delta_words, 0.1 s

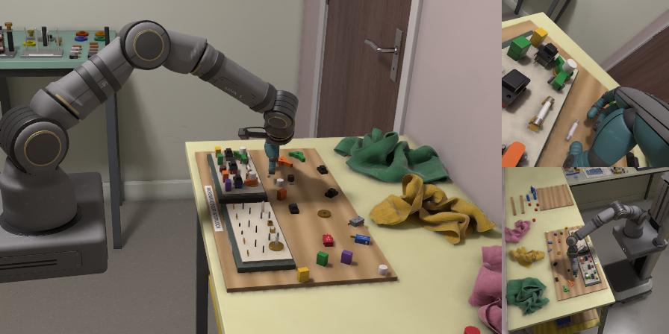R 74 649 1374, 0 100 0, 5 0 100, 24, tips 13 14 91, 13 65 92, 5 36 62. Base. Camera 676, 2 43 90, 100 -4 0

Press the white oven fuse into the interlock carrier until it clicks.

R left 5 down 11 away 2 tipaway 0 open 1t500499500i500501500m500500499 B500500500
